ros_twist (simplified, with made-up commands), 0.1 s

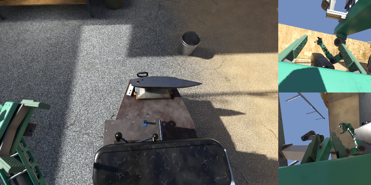R 297 -279 1530, 22 95 24, 8 23 -97, 40. L 220 225 1475, 3 -87 49, -100 -7 -6, 104. Base. Camera 255 15 1742, 36 10 -93, 26 -96 0

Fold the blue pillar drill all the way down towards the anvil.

right_twist: {linear: {x: 0.000, y: 0.000, z: 0.000}, angular: {x: 0.00, y: 0.00, z: 0.00}}
right_gripper: {position: 0.040}
left_twist: {linear: {x: 0.000, y: 0.000, z: 0.000}, angular: {x: 0.00, y: 0.00, z: 0.00}}
left_gripper: {position: 0.104}
cmd_vel: {linear: {x: 0.061, y: -0.151}, angular: {z: 0.58}}
